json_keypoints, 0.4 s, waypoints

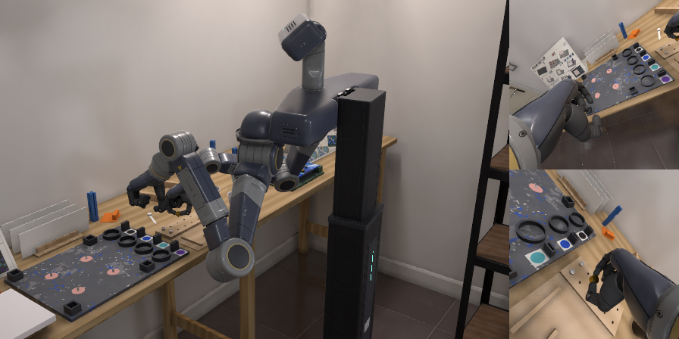R 504 17 64, 0 0 -100, 98 20 0, 5, tips 18 32 107, 18 61 108, 6 43 67, -10 40 60, -21 40 54. L 322 381 273, 0 0 -100, -100 0 0, 15, tips 17 -26 107, 17 -68 108, 6 -44 74, -10 -40 66, -21 -39 60. Base. Camera -589 1463 934, 45 -82 -36, -88 -48 0
{"right": {"points": [503.5, 16.8, 184.0, 491.4, 14.6, 63.9, 516.3, 19.7, 64.0], "thumb": [17.5, 31.5, 106.6], "index": [17.9, 60.5, 108.4], "middle": [6.4, 43.2, 67.2], "ring": [-9.8, 40.1, 59.6], "little": [-21.1, 39.6, 53.9]}, "left": {"points": [322.2, 381.7, 393.3, 304.6, 381.2, 273.3, 339.6, 381.3, 273.3], "thumb": [17.5, -25.9, 106.6], "index": [17.1, -68.3, 107.6], "middle": [6.3, -43.6, 73.8], "ring": [-9.5, -40.0, 65.8], "little": [-20.9, -38.8, 59.7]}, "base": [0.0, 0.0, 0.000]}

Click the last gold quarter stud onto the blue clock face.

{"right": {"points": [491.9, -73.2, 231.0, 482.1, -74.3, 111.0, 502.0, -72.3, 111.0], "thumb": [17.6, 36.8, 104.1], "index": [19.0, 53.2, 105.0], "middle": [6.4, 43.2, 64.6], "ring": [-9.8, 41.0, 57.2], "little": [-21.0, 40.5, 52.3]}, "left": {"points": [321.9, 381.2, 393.4, 304.3, 380.8, 273.4, 339.4, 380.9, 273.4], "thumb": [17.4, -25.6, 106.6], "middle": [6.3, -43.8, 73.3], "ring": [-9.6, -39.9, 65.7], "little": [-20.6, -38.8, 59.7]}}
